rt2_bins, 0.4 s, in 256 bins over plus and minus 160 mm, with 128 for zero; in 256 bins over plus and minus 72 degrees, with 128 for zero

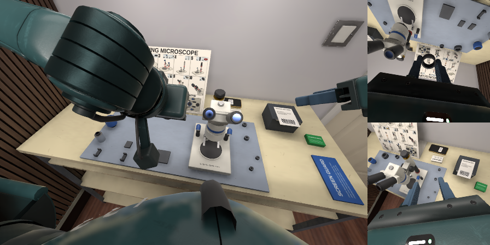R 413 -227 1156, 61 36 -71, 51 -86 0, 48. L 340 94 1132, 63 0 -78, 1 100 0, 33. Base. Head 10 46. Camera 109 14 1345, 69 12 -72, 17 -99 0

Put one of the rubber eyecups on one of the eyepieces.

0 128 128 128 128 128 128 144 121 75 140 128 122 128 254 128 128 128 128 128
